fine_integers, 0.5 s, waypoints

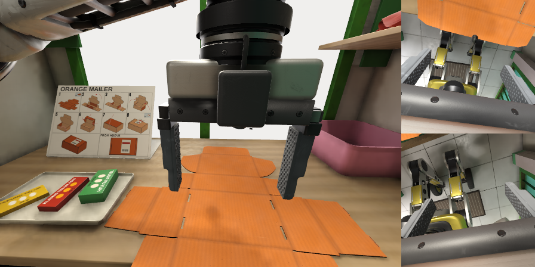R 168 -223 128, 0 0 -100, 0 -100 0, 110. L 279 -7 203, 0 0 -100, 0 -100 0, 110. Base. Head 6 21. Camera 132 10 315, 93 10 -36, 10 -99 0
16773,-22297,12822,-31414,20,3,11000,27948,-654,20331,31401,38,-7,11000,0,0,0,1042,3658

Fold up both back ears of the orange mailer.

16779,-22301,10981,-31413,9,7,11000,27968,-656,18425,31397,37,0,11000,-8,1,3,1040,3659
